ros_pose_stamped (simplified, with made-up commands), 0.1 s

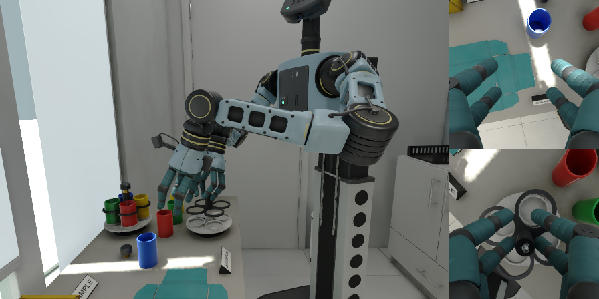R 449 75 123, 32 20 -93, 55 -84 0, 17, tips 19 -19 130, 19 15 130, -19 19 131, -19 -18 130. L 550 272 191, 30 -17 -94, -46 -89 1, 55, tips 19 36 131, 19 -35 131, -19 -35 131, -19 35 131. Base. Camera 587 844 411, -25 -95 -19, -97 26 -2
right_pose: {position: {x: 0.4493, y: 0.0746, z: 0.1231}, orientation: {x: -0.940, y: -0.282, z: -0.185, w: 0.053}}
right_gripper: {position: 0.0172}
right_thumb: {thumb_x: 0.0186, thumb_y: -0.0185, thumb_z: 0.1304}
right_index: {index_x: 0.0186, index_y: 0.0149, index_z: 0.1295}
right_middle: {middle_x: -0.0186, middle_y: 0.0189, middle_z: 0.1308}
right_ring: {ring_x: -0.0186, ring_y: -0.0181, ring_z: 0.1305}
left_pose: {position: {x: 0.5496, y: 0.2721, z: 0.1910}, orientation: {x: 0.956, y: -0.233, z: 0.169, w: 0.046}}
left_gripper: {position: 0.0549}
left_thumb: {thumb_x: 0.0186, thumb_y: 0.0357, thumb_z: 0.1307}
left_index: {index_x: 0.0186, index_y: -0.0354, index_z: 0.1309}
left_middle: {middle_x: -0.0186, middle_y: -0.0349, middle_z: 0.1313}
left_ring: {ring_x: -0.0186, ring_y: 0.0349, ring_z: 0.1308}
base: {forward: 0.0000, left: 0.0000, turn_left: 0.000}

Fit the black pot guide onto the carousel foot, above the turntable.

right_pose: {position: {x: 0.4496, y: 0.0748, z: 0.1260}, orientation: {x: -0.940, y: -0.281, z: -0.185, w: 0.053}}
right_gripper: {position: 0.0362}
right_thumb: {thumb_x: 0.0186, thumb_y: -0.0261, thumb_z: 0.1305}
right_index: {index_x: 0.0186, index_y: 0.0264, index_z: 0.1305}
right_middle: {middle_x: -0.0186, middle_y: 0.0267, middle_z: 0.1309}
right_ring: {ring_x: -0.0186, ring_y: -0.0267, ring_z: 0.1306}
left_pose: {position: {x: 0.5497, y: 0.2719, z: 0.1911}, orientation: {x: 0.956, y: -0.234, z: 0.169, w: 0.045}}
left_gripper: {position: 0.0569}
left_thumb: {thumb_x: 0.0186, thumb_y: 0.0363, thumb_z: 0.1307}
left_index: {index_x: 0.0186, index_y: -0.0370, index_z: 0.1308}
left_middle: {middle_x: -0.0186, middle_y: -0.0362, middle_z: 0.1313}
left_ring: {ring_x: -0.0186, ring_y: 0.0362, ring_z: 0.1308}
